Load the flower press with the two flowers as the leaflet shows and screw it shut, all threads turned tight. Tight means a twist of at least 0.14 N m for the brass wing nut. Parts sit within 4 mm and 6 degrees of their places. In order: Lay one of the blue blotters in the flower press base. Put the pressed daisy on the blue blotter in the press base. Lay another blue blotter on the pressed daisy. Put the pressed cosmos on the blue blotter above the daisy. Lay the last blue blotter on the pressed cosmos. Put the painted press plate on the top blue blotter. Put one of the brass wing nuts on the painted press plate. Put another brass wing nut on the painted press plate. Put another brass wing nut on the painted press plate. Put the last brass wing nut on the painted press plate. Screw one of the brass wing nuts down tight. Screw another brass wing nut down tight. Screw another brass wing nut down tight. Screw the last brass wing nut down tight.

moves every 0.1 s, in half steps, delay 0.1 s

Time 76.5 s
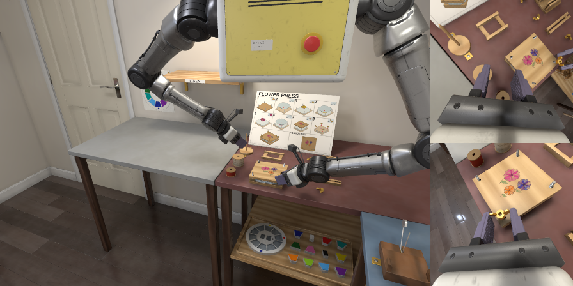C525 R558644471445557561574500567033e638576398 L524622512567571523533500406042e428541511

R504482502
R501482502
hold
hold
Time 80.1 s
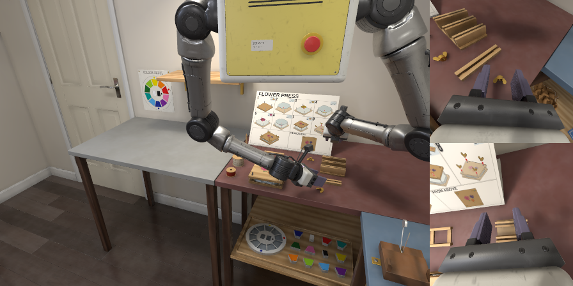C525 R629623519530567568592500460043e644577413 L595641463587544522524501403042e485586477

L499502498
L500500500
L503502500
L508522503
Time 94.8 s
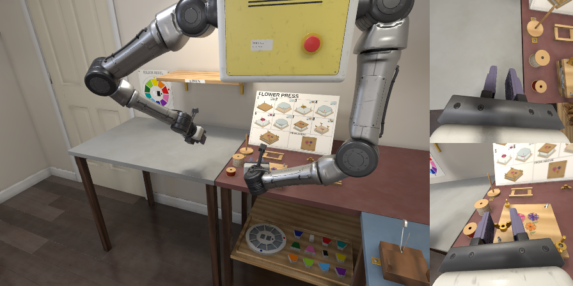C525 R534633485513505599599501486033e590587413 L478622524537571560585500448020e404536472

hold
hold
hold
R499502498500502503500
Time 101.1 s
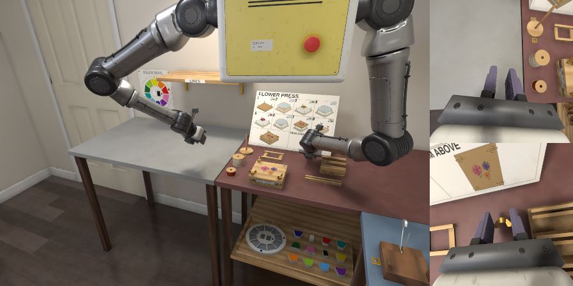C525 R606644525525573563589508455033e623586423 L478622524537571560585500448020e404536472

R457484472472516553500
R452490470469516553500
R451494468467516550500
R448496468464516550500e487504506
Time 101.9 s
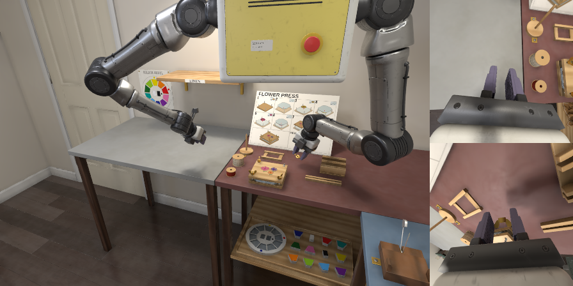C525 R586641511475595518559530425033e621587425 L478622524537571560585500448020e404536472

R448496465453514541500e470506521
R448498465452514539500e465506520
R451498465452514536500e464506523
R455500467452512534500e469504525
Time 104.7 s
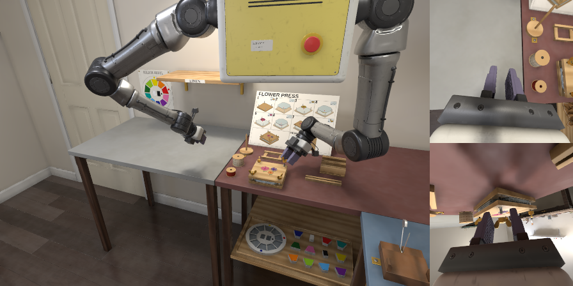C525 R571640499438574474539500408033e611589432 L478622524537571560585500448020e404536472

R501508502505496493500
R500508500505496493500
R500506500
R500508500
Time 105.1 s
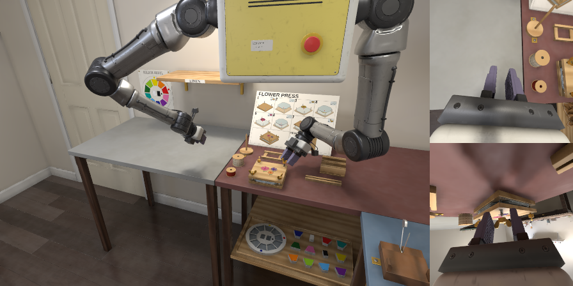C525 R571642499441577475541501409033e611589432 L478622524537571560585500448020e404536472

R502512499
R500508500
hold
hold
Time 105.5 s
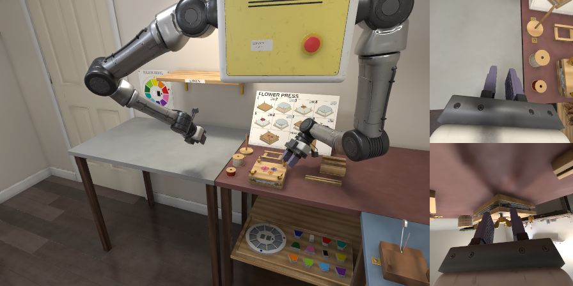C525 R571643499441577475541501409033e611588433 L478622524537571560585500448020e404536472

hold
R500506500
R500510500500500500510
R500508500500500500509
hold
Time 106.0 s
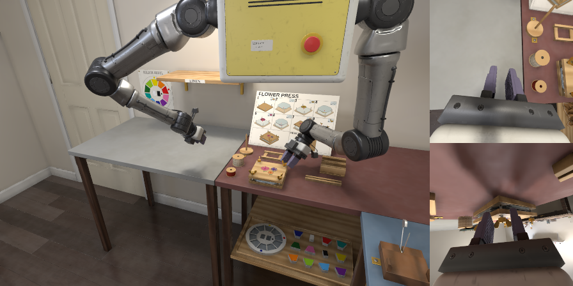C525 R571644499441577474541501409037e611588433 L478622524537571560585500448020e404536472

hold
R500496500500498500500 L503498497499498498500
R505474503502494499500 L516494488492484491500
R511452504507486496500 L534492475484468485500
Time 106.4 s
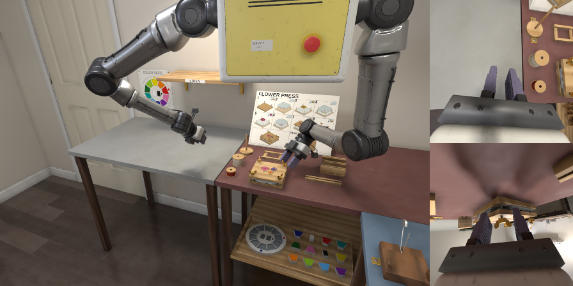C525 R571643499442577474543501410042e612588433 L479621523536571561587497452020e404536472

R513454502516466491500e524496506 L555498460475450477500e523552472
R507472496528444486478e529494515 L569508451468438472500
R499484496534432484500 L575518443464432471500
R495488494535430483500 L578520443464432473500
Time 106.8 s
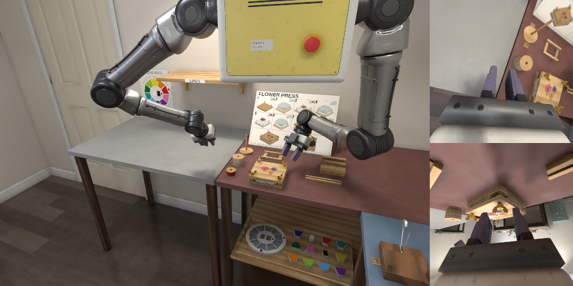C525 R572636499458586471571511430042e617587436 L492623514526578558596474493020e411550465

R492494497535430483500 L576524441462432475500
R489500496535430483500 L576526441459432477500
R488506495534428484500e524492519 L575528440459432480500
R489508496534430484500e522494516 L576530439456432483500
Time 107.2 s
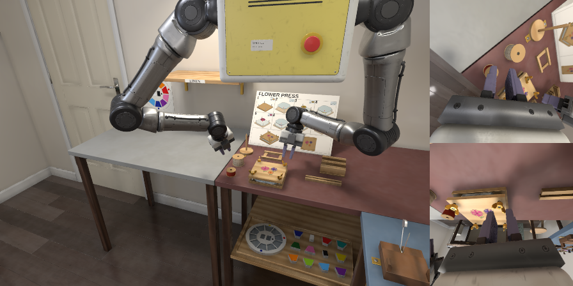C525 R570635499482596479596513477020e624586440 L509628502515588544581463546020e427567455

R490512498532432482500e522492516 L575532440454432487500
R492512499531438484500e522492516 L575530440454432493500
R496512501525452489500e519492510 L573530441455434500500
R498510501518466493500e514496507 L568530444457440503500
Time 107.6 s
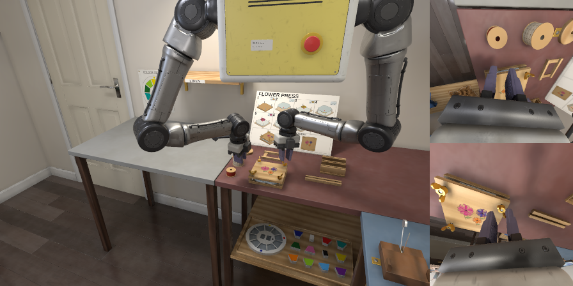C525 R569638498498600496598503522020e628584443 L524634490505598518545481587020e449581444

R498504501509482495500 L553526457464454505500
L532520470476470505500
L514512485488484505500
hold
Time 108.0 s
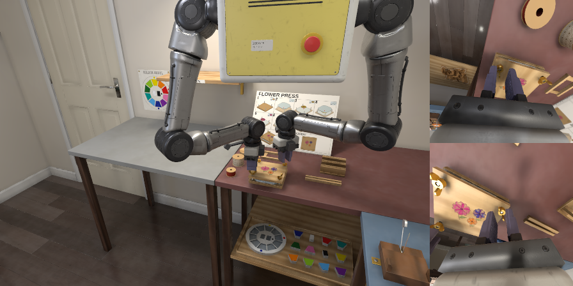C525 R569638498501600500595499530020e629584444 L532638483500600500522500598020e464585439

L500500500
hold
hold
hold
R502512499498496501500 L500510503
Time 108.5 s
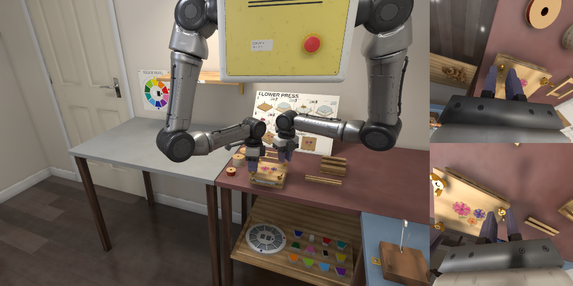C525 R569638498500600500596500530020e629584444 L532638483500600500522500598020e464585439

R502524499500500503500 L500520503497502500500
R503522500500542500500 L500520500497522500500
R500512500500592500500e452518454 L500514500500546500500
R497506500500622500500e433522439 L498506501503558500500
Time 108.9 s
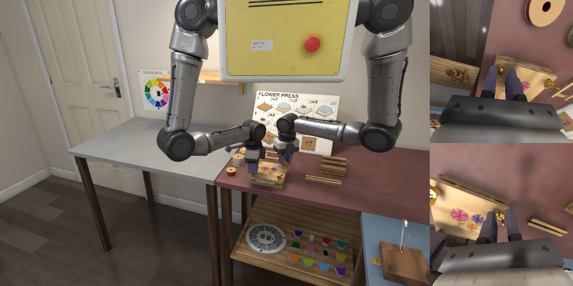C525 R569642498500600500600500501020e625585439 L532642484500600500537500593020e462585443

R499504498500628500500 L498502501500560500500
R500502500500628500500 L500500500500560500500
R500500500500626500500e414510447 L498500501500560500500
R500500500499626498500 L500500500499560498500
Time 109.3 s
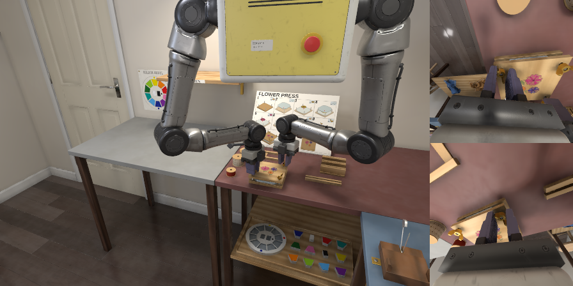C525 R569643498499600500563501422020e609589428 L532642483500600500572500569020e457584453

R500500500499626498500 L500500500499560498500
R498500501500626500500e398494465 L500500500500560500500
R498500501500626500500 L500500500500560500500
R498500501500624500500 L500500500500558500500
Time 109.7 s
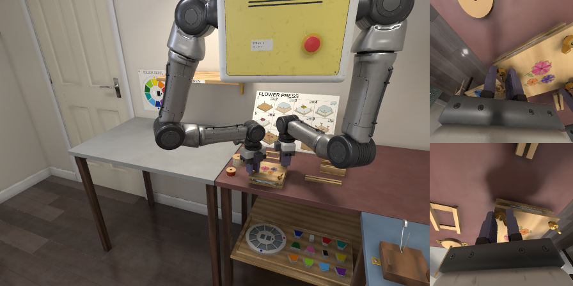C525 R569643498499600500479500402020e589588420 L532642483500600499594500533020e454583462

R500500500499622498500e430486490 L500500503500558500500
R500500500499622498500e466492495 L501498502500558500500
R500500500500622500500e489498499 L501498502500556500500
R500500500500620500500e502500499 L500500500499556498500
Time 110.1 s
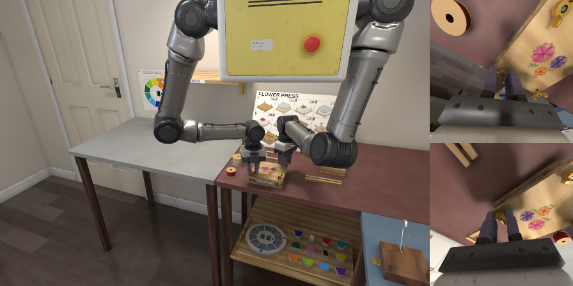C525 R569643498499600500412500453020e580586418 L532642484500600500600500492020e453581471

R500500500500616500500e503502500 L500500500500554497500
R500494500500552500500e527506503 L500494500502506499500
R498486501500458500500 L500488500500436500500e503512449
R501484502500394500500 L503484497498388501500
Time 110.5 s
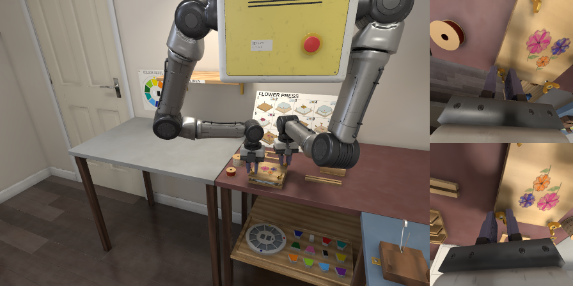C525 R569641498500600500401500484020e586587419 L532641484501600500600499490020e452581471

R503486500500374500500 L502486499498374501500
R500492500500372500500 L501490502501372502500
R500496500500372500500 L500498500501372502500e531514399
R500500500500374500500 L500500497500374500500
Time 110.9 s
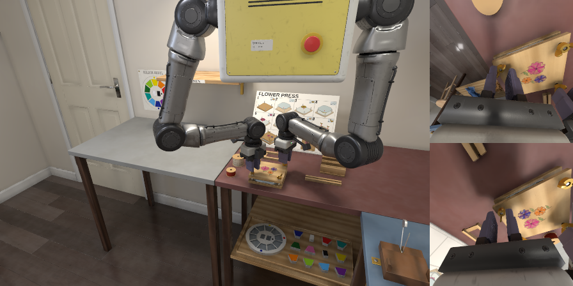C525 R569639498500600500451500413020e606589426 L532639484500600500569500572020e457584452

R502500499500374500500 L500502497500374500500
R500500500498374501500 L498500501501374502500
R501500502498374501500 L500500500500374503500e571498401
R501500502500374503500 L500500500498374501500
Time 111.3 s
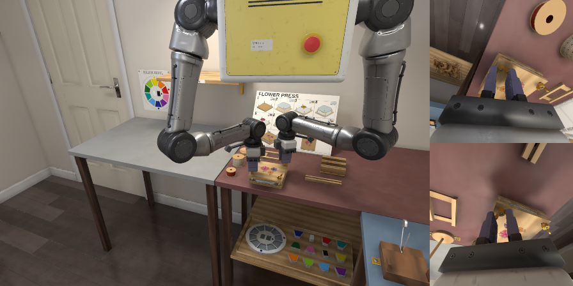C525 R569640498500600500537500407020e623586438 L532639484500600500487500599020e469585432

R500500500501374502500e557476556 L501500502500374500500
R500498500500374500500 L501500502501374502500
R497500500500374500500 L502500499501374502500
R501506502500376500500 L502506499500376500500e587476445
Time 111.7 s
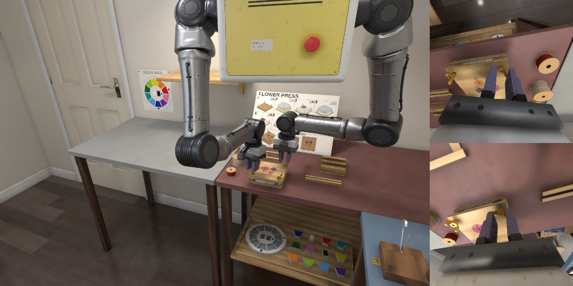C525 R569640498500600500596500471020e634580451 L532639484500600500414501552020e488581416

R501514502498378501500 L500514500500378500500e550486475
R498516501498440501500 L498516501500440503500e485506513
R497512503501536502500 L500512503501536502500e429522546
R496508498501604502500 L498506501502604499500
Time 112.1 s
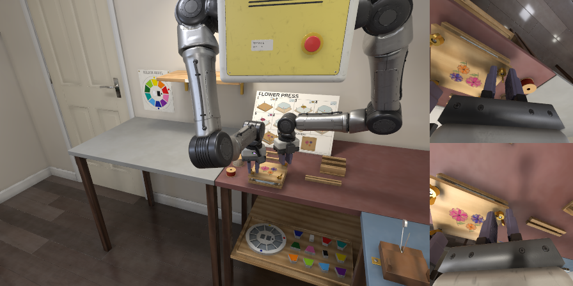C525 R569642499500600500600500509020e637578456 L533642484500600500401500516020e488581416

R497504497500626500500e459534432 L497504497499626498500
R500500500500628500500 L502502499499628498500
R500500500500628500500 L502500499500626500500
R500500500500628500500e439526436 L500500500500626500500
